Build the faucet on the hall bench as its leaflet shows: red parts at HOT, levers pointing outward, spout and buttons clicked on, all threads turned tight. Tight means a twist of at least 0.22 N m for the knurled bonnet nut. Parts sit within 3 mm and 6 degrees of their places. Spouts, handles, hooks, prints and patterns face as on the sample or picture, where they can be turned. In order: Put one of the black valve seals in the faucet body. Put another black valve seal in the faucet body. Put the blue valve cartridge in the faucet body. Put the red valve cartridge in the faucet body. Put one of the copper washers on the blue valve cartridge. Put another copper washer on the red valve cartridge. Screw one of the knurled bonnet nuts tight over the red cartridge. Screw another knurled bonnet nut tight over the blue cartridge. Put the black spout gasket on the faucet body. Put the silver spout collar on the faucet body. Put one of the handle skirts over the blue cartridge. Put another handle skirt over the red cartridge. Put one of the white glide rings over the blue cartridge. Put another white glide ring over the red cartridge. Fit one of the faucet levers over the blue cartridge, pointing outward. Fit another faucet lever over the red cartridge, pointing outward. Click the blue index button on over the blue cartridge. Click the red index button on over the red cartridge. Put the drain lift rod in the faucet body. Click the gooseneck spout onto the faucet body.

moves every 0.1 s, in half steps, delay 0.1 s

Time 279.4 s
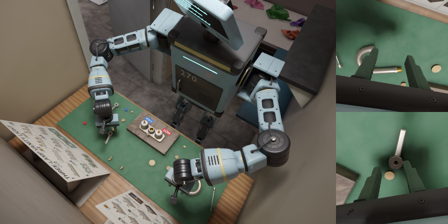C554 R443755390501600500402501478041e432676463 L532734310500600500415500553050e602649321

R498514499
R500504500
hold
hold
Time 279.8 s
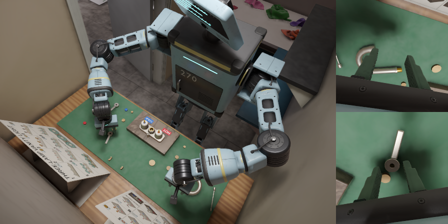C554 R442756390501600500403501478041e432677463 L532734310500600500415500553050e602649321

R500510500e500498493
R500522500
R500522500
R500518500
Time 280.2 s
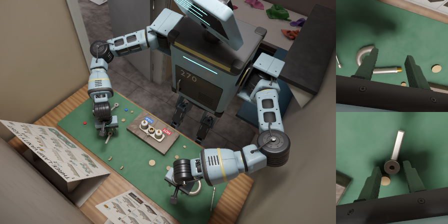C554 R442760390501600500402501478041e433677462 L532734310500600501415500553050e602649321

hold
hold
hold
R500500500502500501460
hold
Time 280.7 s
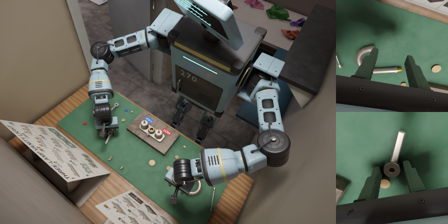C554 R442761390501600500402501478041e433678462 L532734310500600500415500553050e602649321

hold
hold
hold
hold
R512492503500514500500
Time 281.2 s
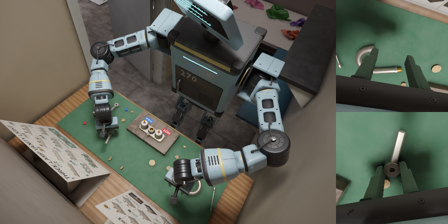C554 R442761390500600501402500478028e433678461 L532734310500600501415500553050e602649321

R526482504500530500500
R540470508500548500500
R550462510500562500500
R555460510500570500500
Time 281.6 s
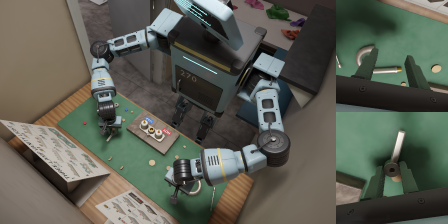C554 R450755392500600500401500510028e432677463 L532734310500600501415500553050e602649321

R555460510500570500500e498492503
R556460511500570500500e497490501
R556458511500570500500
R556460511501570498500
